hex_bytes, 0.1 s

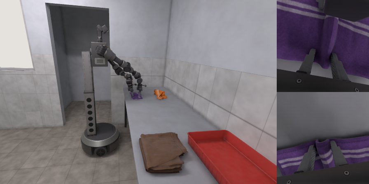R 49 618 1821, 6 100 2, 21 0 -98, 36. L -57 618 1796, 26 96 6, 21 0 -98, 36. Base. Camera 638, 1 30 95, 100 -4 0

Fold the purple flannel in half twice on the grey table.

8008008008027FF7F5AD57FE804801800800800AD1800800800
